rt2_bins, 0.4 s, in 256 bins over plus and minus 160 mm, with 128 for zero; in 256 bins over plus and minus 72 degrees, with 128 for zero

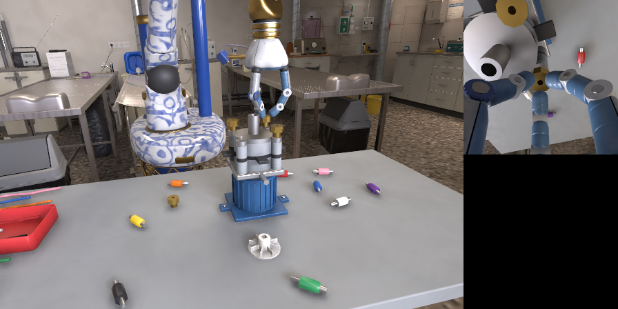R 476 211 1013, 0 0 -100, -65 76 0, 14, tips 0 -16 147, 13 7 146, -14 7 146. Base. Camera 1085 -8 1160, -91 21 -36, 23 97 -3

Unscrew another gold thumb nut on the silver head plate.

0 128 128 128 129 128 218 224 128 128 128 129 128 128 129 129 128 128 128 128
